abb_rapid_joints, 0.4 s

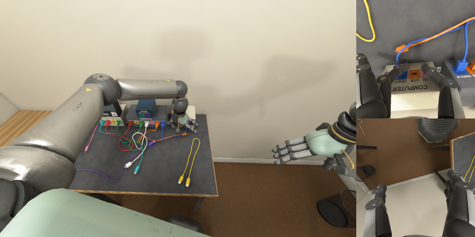R joints 144 57 -140 126 -74 20 59, 424 -331 275, 0 0 -100, 0 100 0, 126, tips 0 -75 145, 23 74 147, 0 74 147, -23 74 147. L joints 84 22 -104 76 -68 -13 57, 632 142 59, 20 5 -98, -5 100 4, 23, tips 0 21 145, 23 -100 131, 0 -20 147, -23 -102 130. Torso joints 802. Base. Camera 132 19 705, 64 17 -75, 25 -97 0
T_ROB_R: MoveAbsJ [143.9,57.5,-139.9,125.7,-73.7,20.2,59.1], vmax, fine, tool0;
T_ROB_R: g_MoveTo 126.1;
T_ROB_R: Set_thumb [0.0,-75.3,145.1];
T_ROB_R: Set_index [23.0,73.7,146.7];
T_ROB_R: Set_middle [0.0,73.7,146.7];
T_ROB_R: Set_ring [-23.0,73.7,146.7];
T_ROB_L: MoveAbsJ [83.8,21.9,-104.2,75.9,-68.1,-12.9,56.7], vmax, fine, tool0;
T_ROB_L: g_MoveTo 23.3;
T_ROB_L: Set_thumb [0.0,21.4,144.8];
T_ROB_L: Set_index [23.0,-100.2,131.4];
T_ROB_L: Set_middle [0.0,-19.6,146.7];
T_ROB_L: Set_ring [-23.0,-102.1,129.7];
Set_torso [802.4];
Set_base [0.0,0.0,0.0];

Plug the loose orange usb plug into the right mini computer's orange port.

T_ROB_R: Set_index [23.0,73.6,146.8];
T_ROB_R: Set_middle [0.0,73.6,146.8];
T_ROB_R: Set_ring [-23.0,73.6,146.8];
T_ROB_L: MoveAbsJ [82.7,29.0,-103.3,84.3,-61.2,-15.9,54.0], vmax, fine, tool0;
T_ROB_L: g_MoveTo 24.1;
T_ROB_L: Set_thumb [0.0,22.1,145.0];
T_ROB_L: Set_index [23.0,-103.5,127.9];
T_ROB_L: Set_middle [0.0,-20.2,146.9];
T_ROB_L: Set_ring [-23.0,-102.8,129.1];
Set_base [0.2,-0.2,0.0];
